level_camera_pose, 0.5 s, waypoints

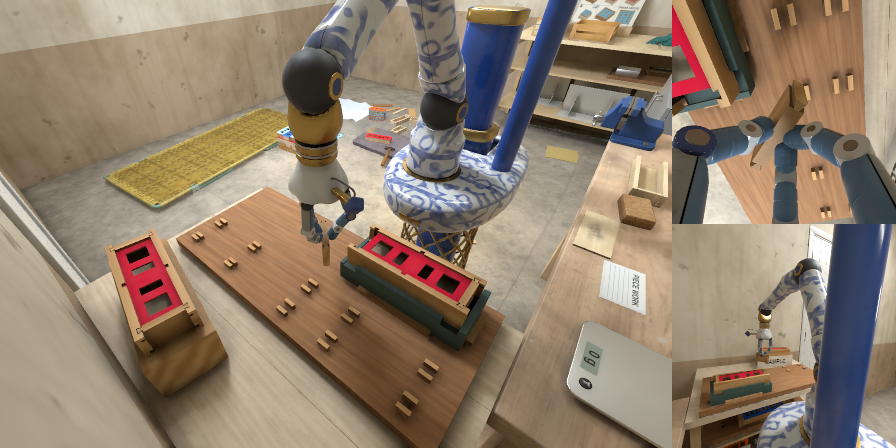R -30 371 408, 0 100 0, -100 0 -10, 5, tips 0 -17 145, 4 5 144, -6 5 142. Base. Camera 544, -1 65 76, 100 1 0
R492593352500600500400500490005t500500500i500500500m500500500 B500500500

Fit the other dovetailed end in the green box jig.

R506593362500600500411500545015t500523487i476484479m521486482
